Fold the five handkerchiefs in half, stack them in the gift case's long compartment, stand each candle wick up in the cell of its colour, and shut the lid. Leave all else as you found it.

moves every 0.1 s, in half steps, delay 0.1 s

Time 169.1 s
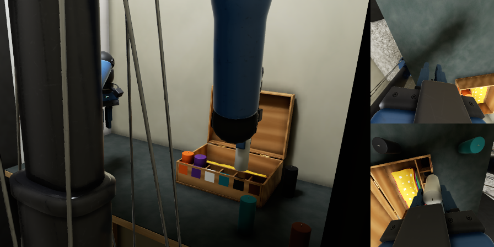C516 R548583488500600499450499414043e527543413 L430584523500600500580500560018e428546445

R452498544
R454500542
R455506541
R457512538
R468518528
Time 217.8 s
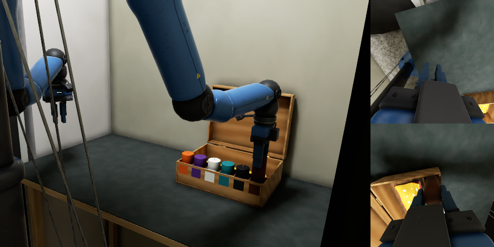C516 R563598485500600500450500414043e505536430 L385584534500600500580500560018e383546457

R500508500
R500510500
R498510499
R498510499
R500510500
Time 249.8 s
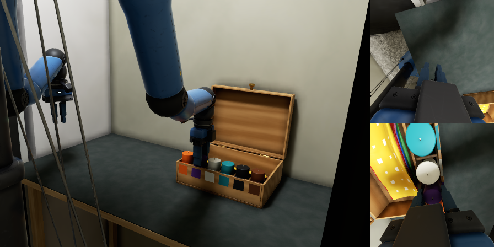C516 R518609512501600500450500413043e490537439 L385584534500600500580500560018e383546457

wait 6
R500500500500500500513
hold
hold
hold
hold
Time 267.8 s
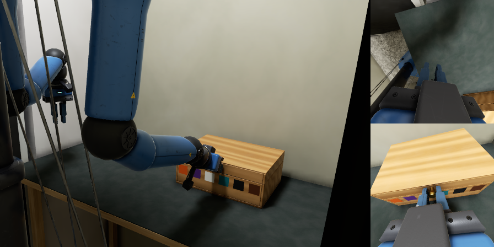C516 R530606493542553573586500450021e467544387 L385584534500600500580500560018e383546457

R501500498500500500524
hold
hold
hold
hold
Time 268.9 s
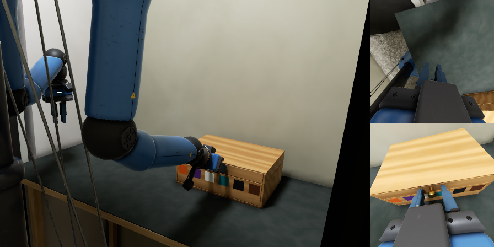C516 R530606493543553573586500450045e467544387 L385584534500600500580500560018e383546457

R484486475500500500516 L500500500500500500540
R479476465499500502500 L498498499500500500540
R477466464496500502529 L498498499500500500540
R479460465487500507500 L500500500500500500540
R482456468477500513515 L500500500500500500540
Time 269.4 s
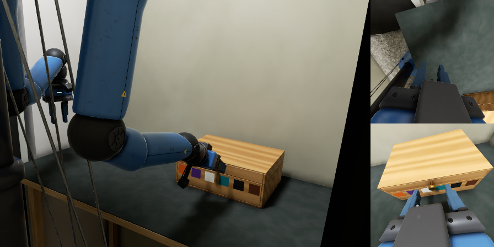C516 R526601486542554573586500450072e462542379 L385584534500600500580500560038e383546457

R487450472473502514500 L500500500500500500535
R490448477473502514507 L500500500500500500536
R494454485479500514500
R497464490484500510500
R499480494
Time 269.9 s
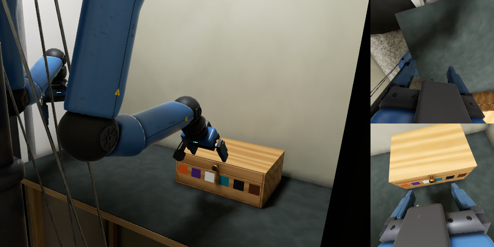C516 R522588479534574558586500449094e461541377 L385584534500600500580500560088e383546457

hold
hold
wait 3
L503500500
hold
hold
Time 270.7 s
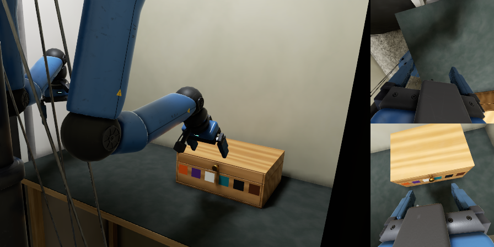C516 R522585478533576555586500449094e461541378 L385584534500600500580500560094e383546457

hold
hold
hold
hold
hold
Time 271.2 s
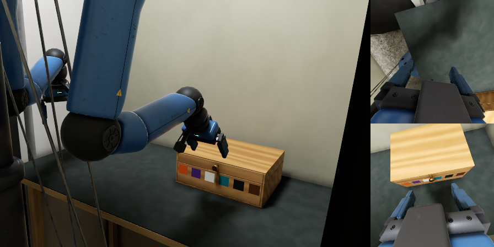C516 R522585478533576555586500449094e461541378 L385584534500600500580500560094e383546457

hold
hold
hold
hold
hold
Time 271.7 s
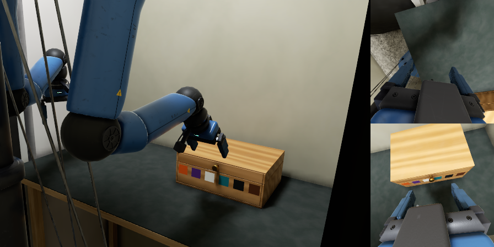C516 R522585478533576555586500449094e461541378 L385584534500600500580500560094e383546457

done
